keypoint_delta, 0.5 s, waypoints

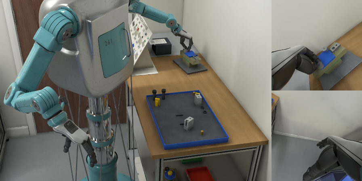R -195 795 893, 0 100 0, 86 0 -51, 96, tips 15 -12 123, 21 106 124, 4 106 125. L 301 927 2019, 0 100 0, -94 0 -33, 0, tips 5 -57 114, 22 -68 128, 6 -69 126. Base. Camera 1888, 0 52 85, 100 1 0

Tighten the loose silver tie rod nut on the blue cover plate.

R500500500 L501494501482500487518500512t504522507i500495498m500494500 B500500500
